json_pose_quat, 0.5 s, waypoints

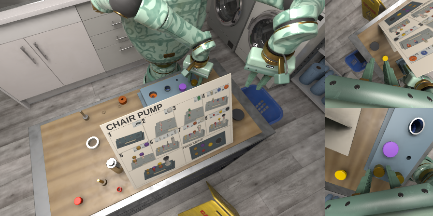R 361 67 80, 0 0 -100, -65 -76 0, 37. L 540 185 256, 0 -1 -100, -55 -84 1, 24. Base. Camera 817 -162 729, -48 8 -87, 22 98 -3
{"right": {"position": [0.361, 0.067, 0.080], "rotation": [0.000, 0.938, -0.347, 0.002], "gripper": 0.037}, "left": {"position": [0.540, 0.185, 0.256], "rotation": [0.003, 0.958, -0.287, 0.001], "gripper": 0.024}, "base": [0.000, 0.000, 0.000]}

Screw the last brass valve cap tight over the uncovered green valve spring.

{"right": {"rotation": [0.000, 0.999, -0.034, 0.001]}, "left": {"position": [0.540, 0.185, 0.255], "rotation": [0.001, 0.958, -0.287, 0.004]}}
